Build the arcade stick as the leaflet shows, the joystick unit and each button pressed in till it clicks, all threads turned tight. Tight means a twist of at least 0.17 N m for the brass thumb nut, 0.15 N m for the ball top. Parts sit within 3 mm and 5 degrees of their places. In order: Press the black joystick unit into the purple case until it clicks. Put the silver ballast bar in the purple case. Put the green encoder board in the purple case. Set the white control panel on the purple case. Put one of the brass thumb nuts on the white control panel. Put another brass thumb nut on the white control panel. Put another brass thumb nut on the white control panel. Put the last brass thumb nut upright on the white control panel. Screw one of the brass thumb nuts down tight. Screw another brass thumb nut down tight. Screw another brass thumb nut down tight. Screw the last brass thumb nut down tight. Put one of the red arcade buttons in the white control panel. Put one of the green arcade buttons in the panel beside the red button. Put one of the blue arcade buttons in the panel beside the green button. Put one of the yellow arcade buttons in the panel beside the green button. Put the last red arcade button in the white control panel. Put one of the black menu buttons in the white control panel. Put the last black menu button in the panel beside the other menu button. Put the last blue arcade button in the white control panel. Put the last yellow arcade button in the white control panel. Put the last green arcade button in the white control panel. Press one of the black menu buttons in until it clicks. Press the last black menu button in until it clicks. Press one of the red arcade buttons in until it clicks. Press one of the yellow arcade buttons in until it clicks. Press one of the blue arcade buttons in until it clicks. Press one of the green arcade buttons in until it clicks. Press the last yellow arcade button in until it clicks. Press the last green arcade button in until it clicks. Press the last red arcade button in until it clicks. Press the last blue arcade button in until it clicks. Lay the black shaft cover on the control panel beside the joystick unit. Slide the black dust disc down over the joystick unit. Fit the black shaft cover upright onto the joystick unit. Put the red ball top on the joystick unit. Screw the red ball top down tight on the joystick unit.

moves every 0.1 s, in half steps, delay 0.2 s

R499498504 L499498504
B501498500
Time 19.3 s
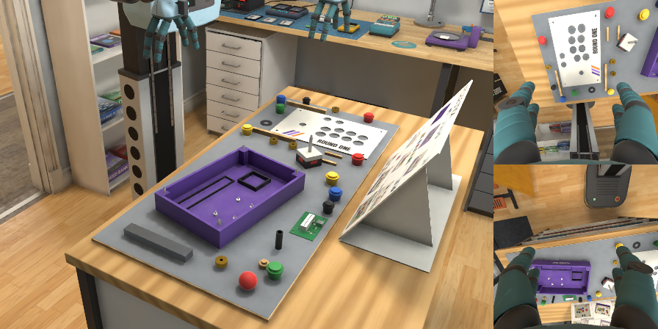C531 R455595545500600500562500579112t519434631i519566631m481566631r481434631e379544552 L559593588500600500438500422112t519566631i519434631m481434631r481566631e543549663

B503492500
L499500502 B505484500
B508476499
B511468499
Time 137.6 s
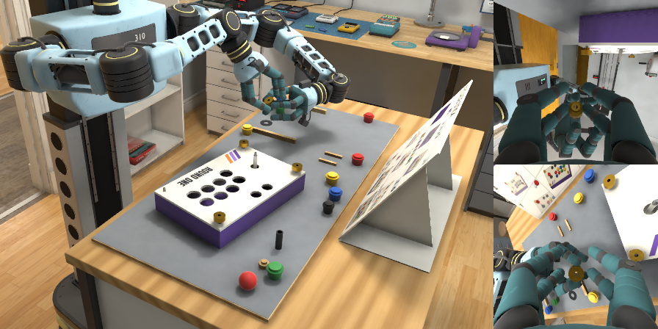C531 R518624539557582496425549455030t519477631i519524631m481524631r481476631e441586479 L518632544415507448553503415018t518517631i519483631m481483631r481517631e517603628

Ri500496500m500496500r500504500
Rt500501500i500499500m500499500r500502500
Rt500507498i500490497m500490497r500509498
Rt500501500i500499500m500498500r500502500
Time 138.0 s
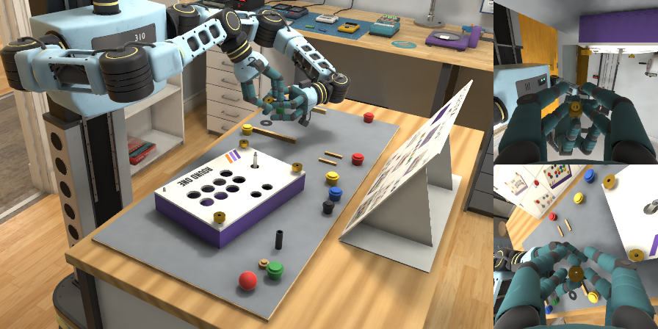C531 R518624539557582496425549455020t519482631i519519631m481519631r481481631e441586479 L518632544415507448553503415018t518517631i519483631m481483631r481517631e517603628

Rm500498500
hold
Rm500497499r500502500
Lr500489495
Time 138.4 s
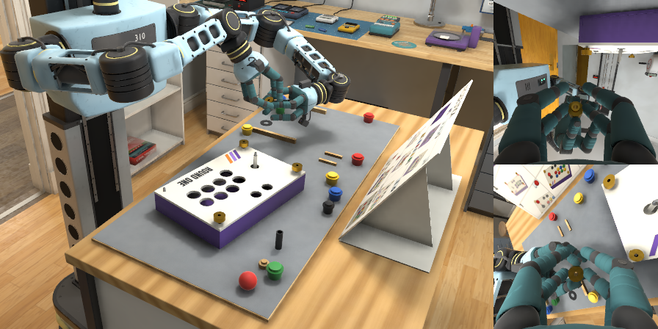C531 R518624539557582496425549455016t519484631i519516631m481519632r481482631e441586479 L518632544415507448553503415018t518517631i519483631m481483631r481517631e517603628

hold
Rm500497499r500503500
Rm500496499 Lm500511496
Lt500505500i500495500m500506497r500494497
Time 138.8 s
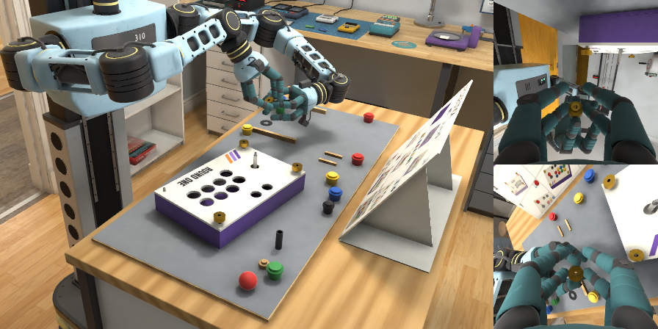C531 R518624539557582496425549455017t519483631i519517631m481518631r481481631e441586479 L518632544415507448553503415018t518517631i519483631m481483631r481517631e517603628

Lt500508500i500492500m500501497r500498497
Rr500504499 Lm500500498r500500498
Rm500496499 Lm500499498r500501498
Lm500498499r500502499
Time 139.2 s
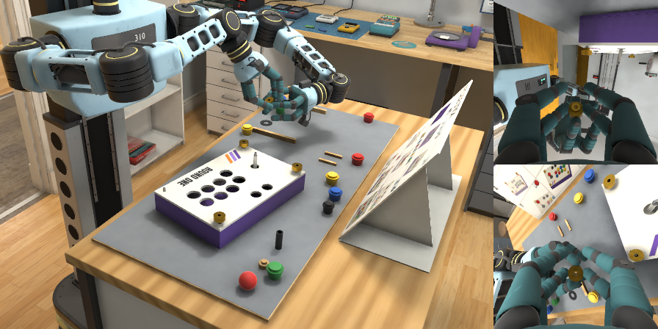C531 R518624539557582496425549455017t519483631i519517631m481518631r481481632e441586479 L518632544415507448552503415028t518522631i519478631m481482630r481518630e517603628

Rr500505498 Lm500497500r500502500
Rm500496499 Lm500496501r500504501
R495496498r500505498 L498500501m500495502r500505502
R492490496r500505498 L498502501
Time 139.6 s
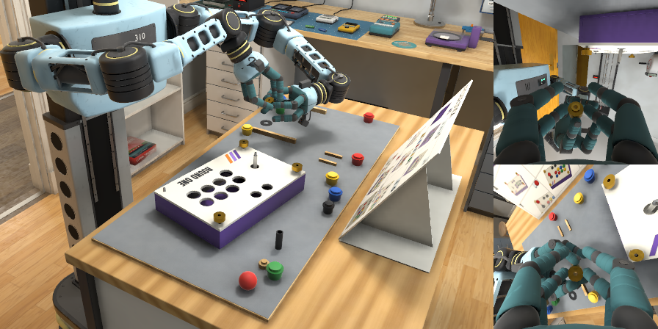C531 R518624539557582496425549455017t519483631i519517631m481518631r481482632e441586479 L518632544415507448553503415034t518525631i519475631m481480629r481520629e517603628

R487480494m500495499 L500506500
R484472491 L501508502
R474472482499504503500r500505499 L501506502
R465478468498510507500m500494498 L499504503
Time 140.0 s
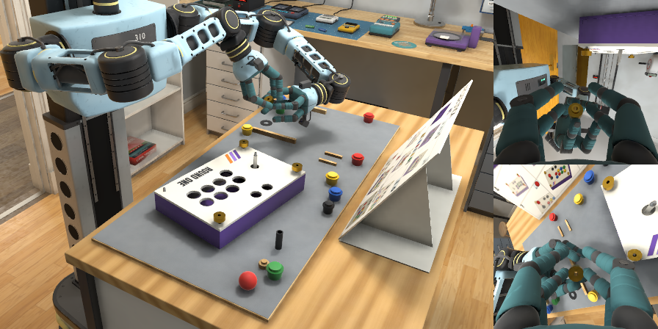C531 R517622538557582496426549455017t519483631i519517631m481518632r481482631e440585478 L519633544415507448553503415034t518525631i519475631m481476631r481524631e518603627

R453486451498516511500 L498502501
R442494438497522514500r500506499
R428502424496526518500m500494498r500506498 L495488498507498491500
R418508415497530520500 L492472495517496481500
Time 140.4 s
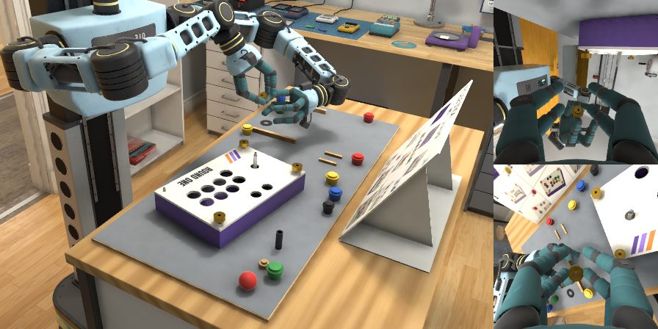C531 R510619532553585492421546460017t519483631i519517631m481518631r481482631e437583473 L519634545415507448552503415034t518525631i519475631m481476631r481524631e518603627

R411514407495532523500 L483454489526494467500
R405522400494536525500r500506498 L477444483534494458500
R401528395494538525500m500493498e444500444 L466442472541492447500
R400534394495538527500e433488443 L459444462547490441500
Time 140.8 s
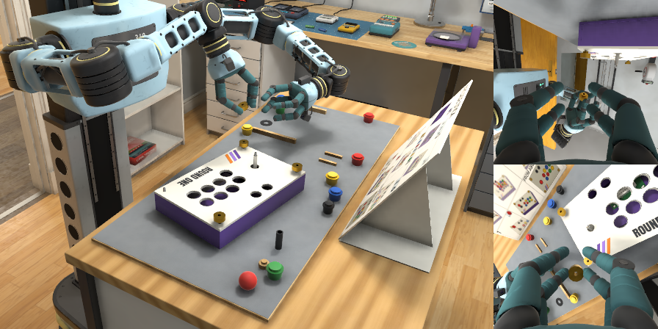C531 R496620516541590482410535474017t519483631i519517631m481518631r481482631e429583463 L518629543418525448555506417034t518525631i519475631m481475631r481525631e516598632

R402536393495538527500e426474448 L448456451551488435500e506442481
R403540395495538527500r500507498e424474455 L439470443553488434500
R407542400494536525500 L437490442551486435500
R413542406494534525500e434500464 L439508443549486436500
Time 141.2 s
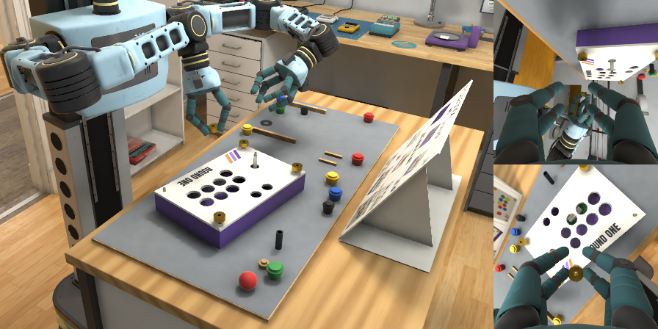C531 R478627497521594472402521495017t519483631i519517631m481518631r481482631e416580452 L511622536439566457562508422034t518525631i519475631m481475631r481525631e517588630

R422542418495530523500e442496474 L448524449546488439500
R431540427497528520500m500492497e448498478 L455534459542490445500
R443536442497522516500 L466534470534492454500
R456528454496518512500r500507497 L474530480528494465500
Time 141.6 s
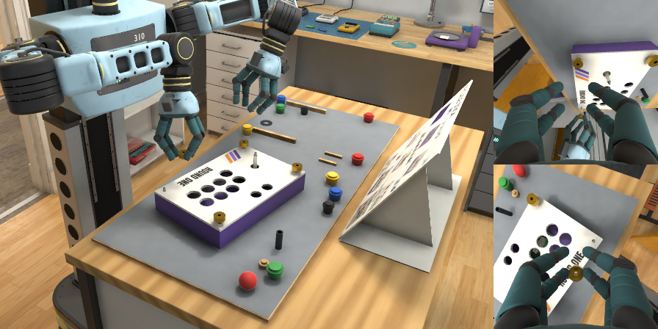C531 R463634480502594467401507515017t519483631i519517631m481518631r481482631e404580447 L502624527473594479571504429034t518525631i519475631m481475631r481525631e520576612

R471518472496512508500 L483520489517496477500
hold
Rr500508497
hold
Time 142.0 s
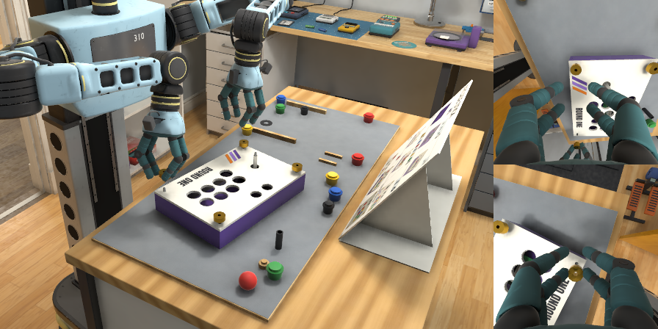C531 R456639472492594466403501525017t519483631i519517631m481517631r481482631e399581445 L498630523494600494574500432034t518525631i519475631m481475631r481525631e519571601

hold
Rr500508498
R498500501
hold
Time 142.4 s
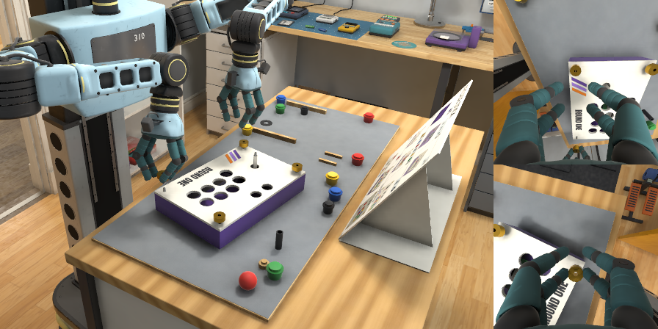C531 R456639472492594466403501525017t519483631i519517631m481517631r481482631e400581445 L498630523495600494574500432034t518525631i519475631m481475631r481525631e519571601

Rr500509498
hold
hold
Rr500509497
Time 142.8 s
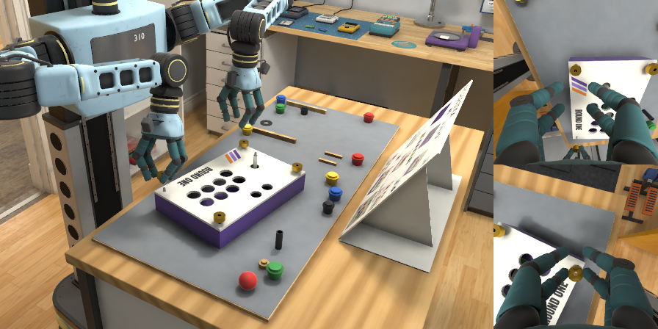C531 R456640472492594466403501525017t519483631i519517631m481517631r481482631e400581445 L498630523494600494574500432034t518525631i519475631m481475631r481525631e519571601

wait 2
Rm500492498
Rr500509497
R499500503 L499500503
Rm500491497
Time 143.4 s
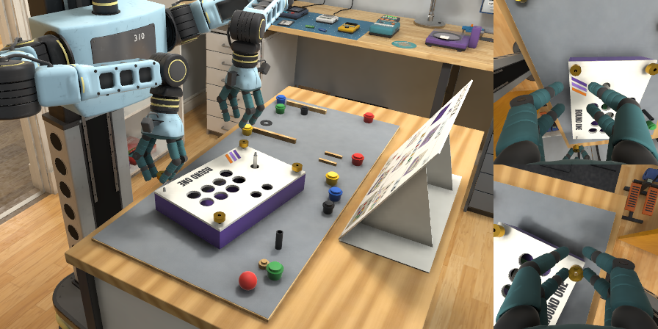C531 R456640472492594466403501525017t519483631i519517631m481518631r481483631e400581445 L498630523494600494574500432034t518525631i519475631m481475631r481525631e519571601

hold
hold
R501514502m500490497
R503526503503500501500
R503528503
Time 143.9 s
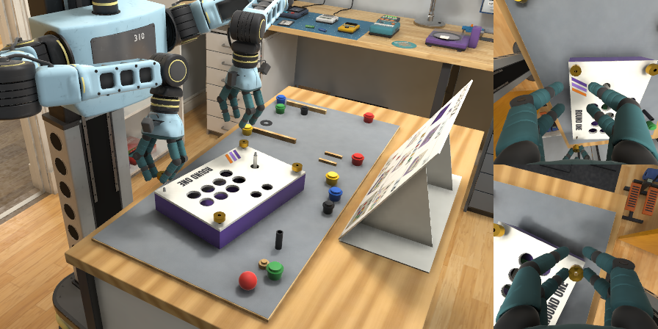C531 R456640472492594466403501525017t519483631i519517631m481518631r481483631e400582445 L498630523494600494574500432034t518525631i519475631m481475631r481525631e519571601

R501520502
R498514501
R496510501
R498508501r500509497
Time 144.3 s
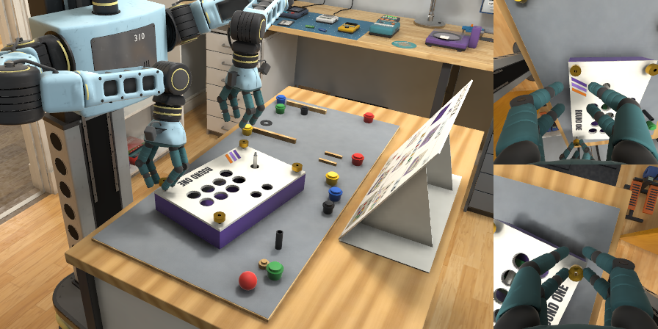C531 R456645473491594467403500525017t519483631i519517631m481518631r481483631e401584445 L498630523494600494574500432034t518525631i519475631m481475631r481525631e519571601

R498506501t500494500i500505500m500496497r500504497
Rt500491500i500508500m500500497r500499497
R499502503i500508500m500501497r500497497 L499500503
Rm500502498r500496498
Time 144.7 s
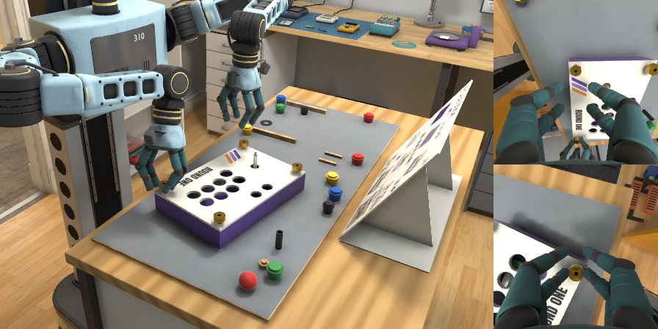C531 R456646472491594467403500525025t519479631i519520631m481518631r481482630e401584445 L498630523494600494574500432034t518525631i519475631m481475631r481525631e519571601

Rm500503500r500496500
Rm500504501r500495502
Rm500505502r500495503
hold
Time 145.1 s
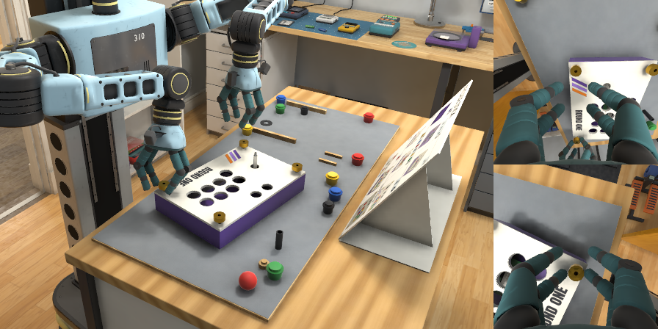C531 R456646473491594467403500525035t519474631i519525631m481521629r481478629e401585445 L498630523494600494574500432034t518525631i519475631m481475631r481525631e519571601

Rr500498501
hold
hold
R498480501 L504508501502466499500t500502500i500499500m500498500r500502501
R498462501501494502500 L510516503504432499500
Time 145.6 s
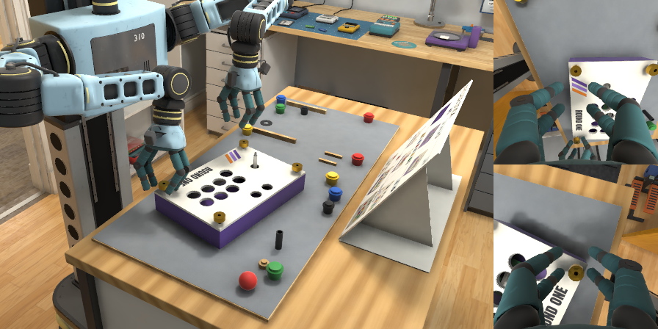C531 R456646473491594467403500525035t519474631i519526631m481525631r481474631e401585445 L498630523494600494574500432034t518525631i519475631m481475631r481525631e519571601

R498460501505466509500 L511520502504408499500t500501500r500502500
R498470501509434520500 L511518502502400499500i500499500r500501500e495488498
R498480501514408527500 L511518502502396499500e494486494
R500486500515396531500t500499500i500501500m500502500r500499500 L511518502502394499500e494484496
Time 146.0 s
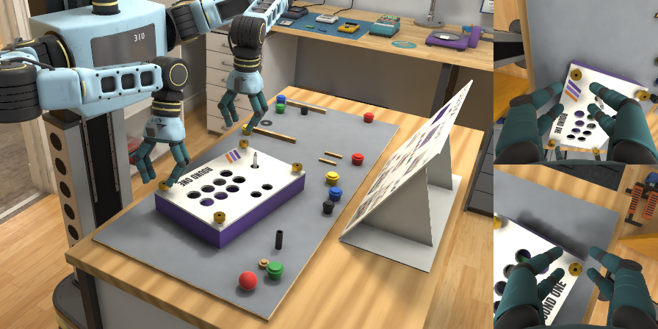C531 R456641473492594468400494507035t519474631i519526631m481525631r481474631e399582445 L500633524498600494597501475036t518527631i519474631m481474631r481526631e519570601

R500492500515390531500 L511518502499394498500
R500494500515388529500 L511518502499394496500
R500496500516388526500 L513520502497400497500
R500496500516388526500e486500497 L511520502497410499500
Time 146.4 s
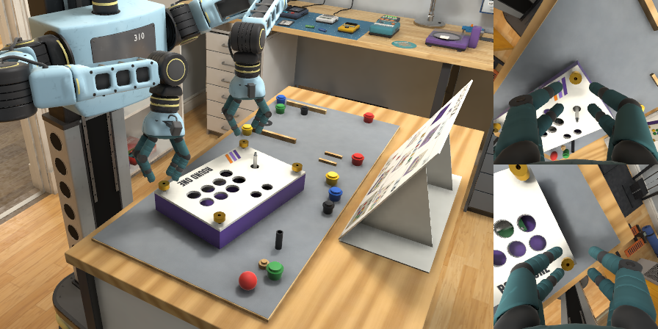C531 R457639473494596473421479443036t519474631i519526631m481526631r481474631e397582444 L503637524503600494592500540037t518526631i519474631m481473631r481527631e518568600

R499496498513386525500 L507516502497440499500
R501498497513386523500
R502498499512386521500
R500500500511386519500
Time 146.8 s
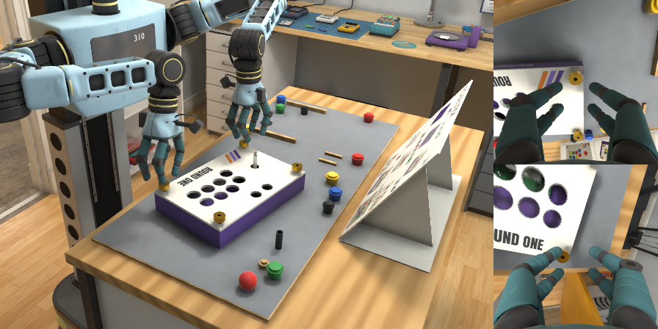C531 R457638472496597478481478404037t519473631i519526631m481527631r481474631e395583443 L504640524506600495567500574037t518526631i519474631m481473631r481527631e517567600

R500500500511384519500
R500502500511384517500e489502498
R502502499510384516500
R502502499509384514500
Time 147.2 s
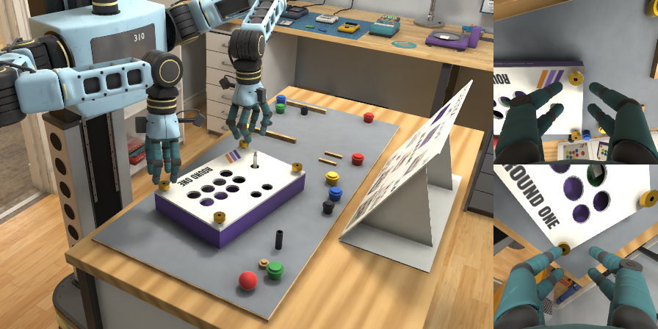C531 R457639472498599483552486416037t519473631i519526631m481527631r481474631e393584443 L504640524506600495567500574037t518526631i519474631m481473631r481527631e517567600

R502502499509384514500
R500502500509384512500
R500502500508384510500
R500502500507390508500
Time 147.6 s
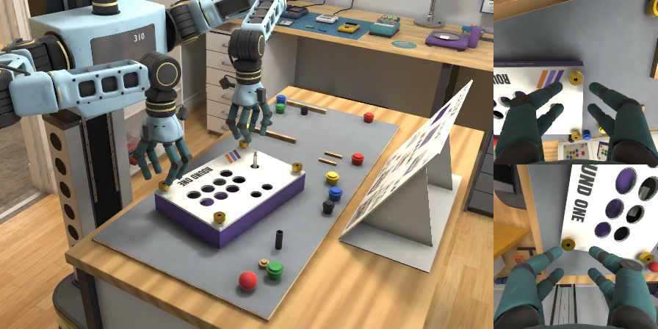C531 R458639472500599488596496471037t519473631i519526631m481527631r481474631e391586442 L504640524506600495567500574037t518526631i519474631m481473631r481527631e517567600

R500502500504424505500
hold
R499500503500488500500
R499500503500498500500
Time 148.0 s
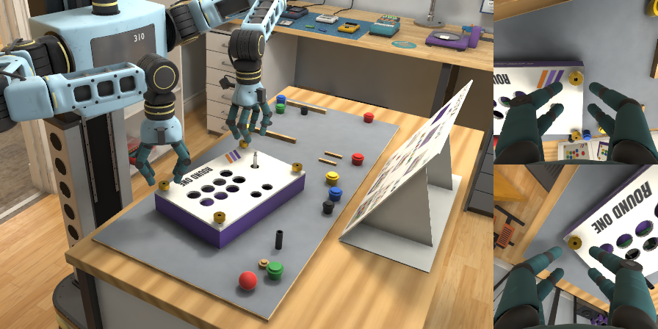C531 R458640472502600492598500522037t519473631i519526631m481527631r481474631e389587442 L504640524506600495567500574037t518526631i519474631m481473631r481527631e517567600

hold
hold
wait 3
R498520501e500500500 L499522503
R496538501 L498542501
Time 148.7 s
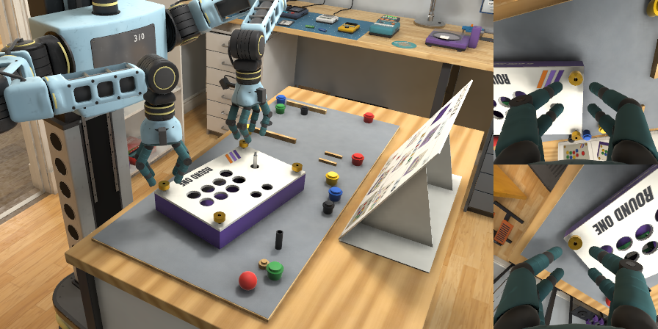C531 R458640472502600492597500522037t519473631i519526631m481527631r481474631e389587442 L504640524506600495567500574037t518526631i519474631m481473631r481527631e517567600

R496540501 L498542501498498501500
R498528501t500507500i500494500m500495500r500506500 L498528501t500494500i500507500m500506500r500494500
R499514503t500513500i500488500m500488500r500512500 L499514503t500488500i500512500m500512500r500488500
R499506503i500488500 L499506503m500512500r500488500
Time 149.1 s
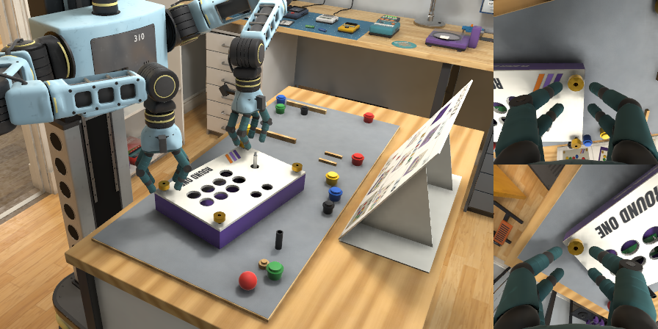C531 R458646472501600492597500522037t519474631i519526631m481527631r481474631e389589442 L504646524506600494567500575037t518526631i519474631m481474631r481527631e518570598

Rt500506500i500494500m500495500r500505500 Lt500492497i500513496m500513496r500487496
Rt500500499i500500499m500495500r500504500 Lt500482491i500528485m500526486r500473486
Rt500514494i500480492m500484494r500517493 Lt500472483i500542470m500537473r500463473
Rt500525488i500465481m500470483r500531482 Lt500470482i500543468m500534474r500466474
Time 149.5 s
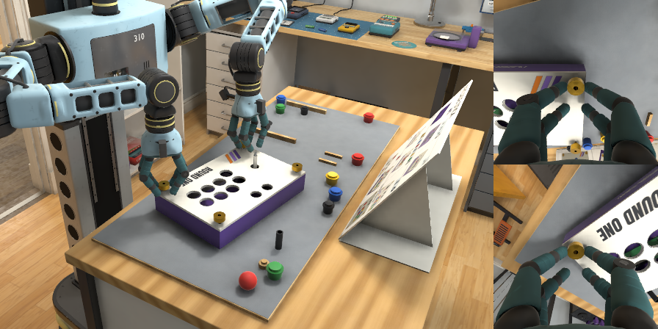C531 R458647472502600492597500522021t519482632i519519632m481517631r481484631e389589442 L504647524506600494567501575020t518518631i519482632m481487630r481513630e518570598

Rt500531483i500457472m500464474r500537473 Lt500469482i500544467m500530477
Rt500529484i500460473m500473480r500527480 Lr500470477
Rt500528486i500461476m500475483r500525483
Rt500527487i500462476m500476484r500524484
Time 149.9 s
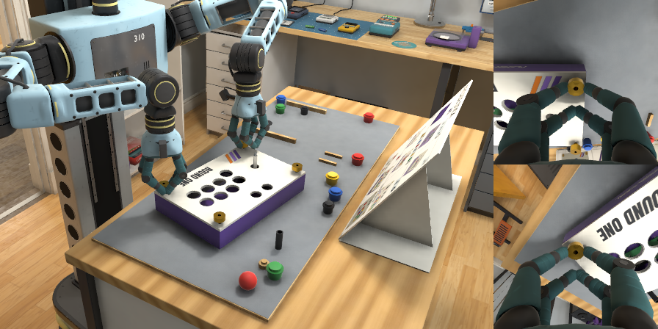C531 R458647472502600492597500523017t519484631i519517631m481505627r481496626e389589442 L504648524506600494566501575017t518516629i519484630m481495625r481505625e518570598

L498496501
Ri500462477
Rt500526487i500463477m500477485r500523484
Ri500463478m500478485r500522485
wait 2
R492500501500548500500 L492496496500548500500e501500497
R484500502500596500500 L487496494500596500500
R481500505500630500500 L483496493499628498500
R479500507500638500500 L480496497499636498500
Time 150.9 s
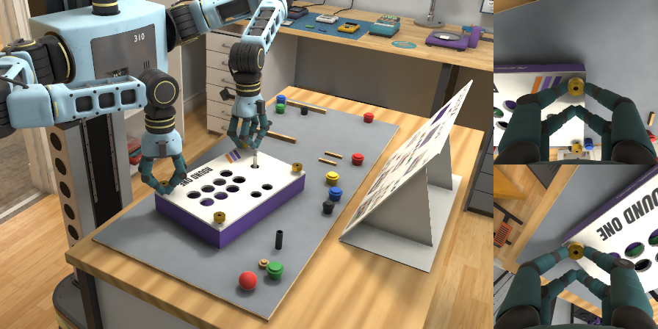C531 R457647472500600492600500507017t518484631i519517631m481505627r481495627e389589442 L504648523505600493578501563017t518517629i519484630m481495625r481505626e519571599

R481500513500638500500 L478496499499638498500e504516501
R485500516500638500500 L478496504500638500500
R487498517500638500500t500525488i500464478m500478486e503496501 L480496509500638500500
R490498520500638500500e503494501 L481496513499638498500
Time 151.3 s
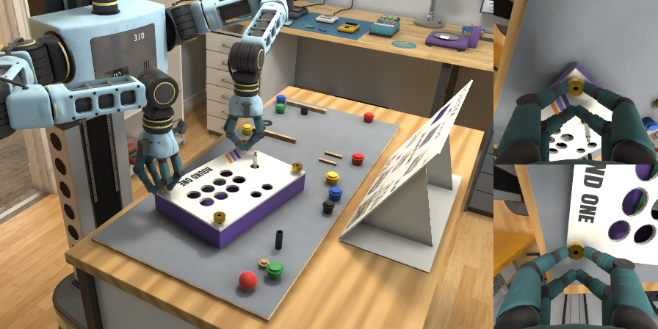C531 R454647473494600494571500430017t518484631i519517631m481505627r481495627e389590441 L500648522498600491599500484017t518516629i519484630m481495625r481505626e520574599

R495500521500638500500e503494501 L485496516499638498500
R499500522501638502500 L488496519499638498500
R503500520500638500500 L493496522500638500500
R507500519500640500500 L497496522499638498500
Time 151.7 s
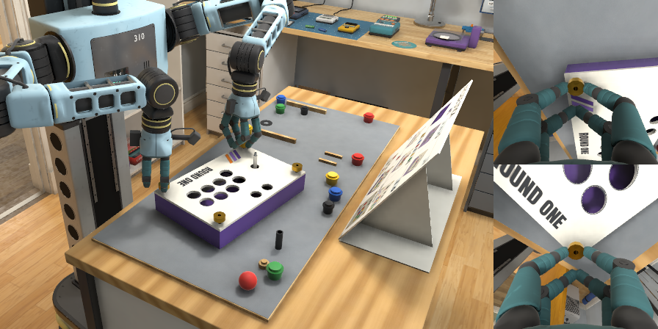C531 R453647477492600500493500400017t518484631i519517631m481505627r481495627e389589442 L497648524493600495552500415017t518516629i519484630m481495625r481505626e521577600

R511500517500640500500 L501496521499638498500e502506499
R514500514500638500500 L506496521499638498500e501506497
R516500509500638500500 L509496520499638498500e501508497
R517500507500638500500e501490502 L512496517498638501500e503508501
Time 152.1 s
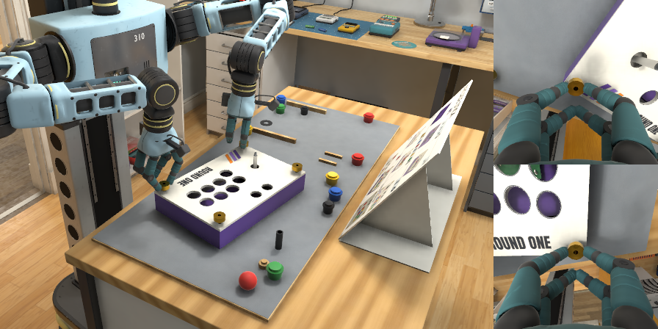C531 R455647480495600506419500441017t518484631i519517631m481505627r481495627e389589442 L497648528492600502469500405017t518516629i519484630m481495625r481505626e521579600

R518498502502638499500e500490500 L515496514498638501500e500504500
R518498498502638499500e498490501 L519496510497638499500
R516500492500638500500 L519496506499638498500
R514500491500638500500 L520496501499638498500
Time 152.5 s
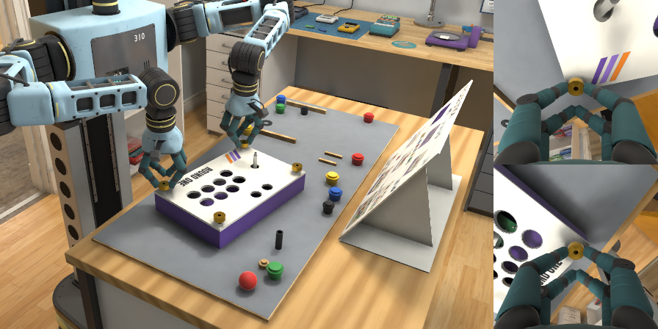C531 R458647481502600508403500523017t519484631i519517631m481505627r481495627e389587442 L499648531496600508407499462017t518517629i519484630m481495625r481505626e522581600

R510500488500638500500 L519496495499638498500
R507500485500638500500 L518496491498638501500e501502502
R502500482500638500500 L515496488498638501500
R500500481500640500500e503492501 L512496485498638501500
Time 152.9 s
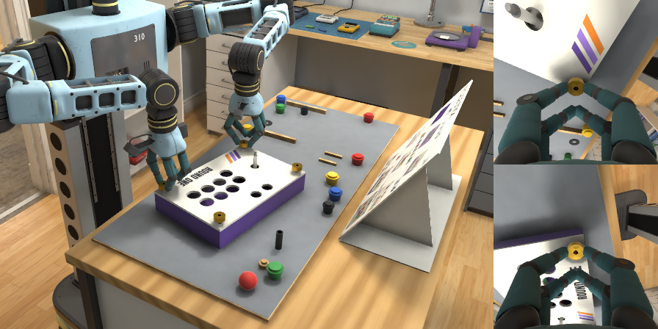C531 R461647478507600504454500589017t518484631i519517631m481505627r481495627e389587442 L503648531504600507411500546017t518517629i519484630m481495625r481505626e522582600

R496498482500640500500e503490501 L508496482499638498500t500470484i500544466r500470476
R492498484498632501500t500519492i500471485m500483490r500517490e503488501 L505496483499630498500t500477489i500536477m500524484r500476483
R492500490497594499500t500507498i500490496m500494497r500506497 L502496487500592500500t500492497i500514494m500509495r500491495
R494500496500550500500t500499500i500501500m500501500r500499500 L500496494500550500500t500501500i500499500m500499500r500501500
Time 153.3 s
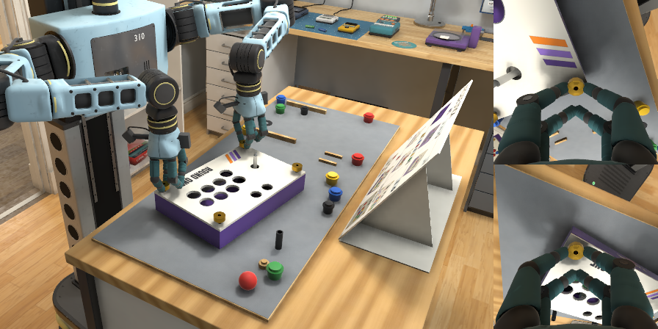C531 R461647474508600497538500593017t518484631i519517631m481506627r481495627e389585442 L506648528508600502477500597017t518517629i519484630m481495625r481505626e522583600

R497498499500518500500t500497500i500503500m500503500r500497500 Lt500503500i500497500m500497500r500503500
Rt500495500i500505500m500505500r500495500 Lt500504500i500495500m500495500r500505500
Rt500491500i500508500m500513502r500486502 Lt500507500i500493500m500488503r500513503
R499500503t500492500i500508500m500514503r500485503 Lt500508501m500486504r500515504
